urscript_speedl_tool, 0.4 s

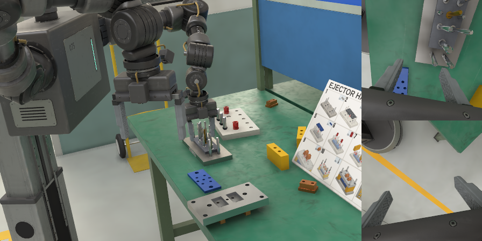R -96 347 858, 0 100 0, 96 0 -29, 110. L 1 641 1511, 0 100 0, 97 0 25, 65. Base. Camera 1568, -4 36 93, 99 11 0

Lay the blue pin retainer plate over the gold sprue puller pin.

speedl(in_tool([0.000, 0.000, 0.000, 0.00, 0.00, 0.00]), a=5) # right
rq_move(0) # right
speedl(in_tool([-0.202, -0.066, 0.100, -0.02, 0.01, -0.18]), a=5) # left
rq_move(70) # left
set_base([0.000, 0.000, 0.000])
